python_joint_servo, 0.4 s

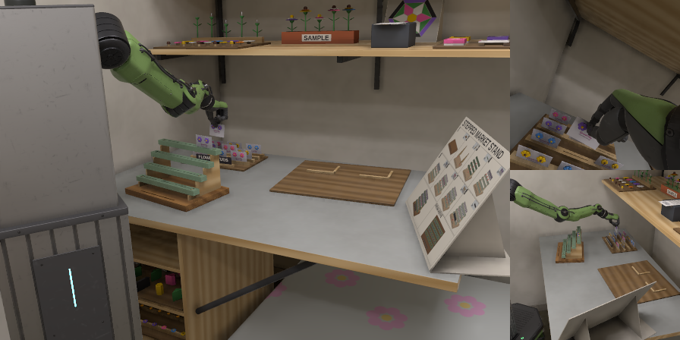R joints 39 41 43 -43 49, 608 -656 150, 26 -18 -95, 45 -85 28, 0, tips 21 47 121, 22 58 126, 5 34 78, -9 33 67. Torso joints 747. Base. Camera -1162 57 559, 86 -42 -30, -45 -89 -3
arm.servo_j([0.681, 0.711, 0.753, -0.749, 0.850])
arm.gripper.move(0.000)
arm.move_thumb(0.021, 0.047, 0.121)
arm.move_index(0.022, 0.058, 0.126)
arm.move_middle(0.005, 0.034, 0.078)
arm.move_ring(-0.009, 0.033, 0.067)
torso.move(0.747)
base.move(0.000, 0.000, 0.000)

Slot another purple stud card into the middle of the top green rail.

arm.servo_j([0.406, 0.723, 1.262, -1.187, 1.219])
arm.move_thumb(0.022, 0.053, 0.118)
arm.move_index(0.021, 0.051, 0.123)
arm.move_middle(0.005, 0.033, 0.079)
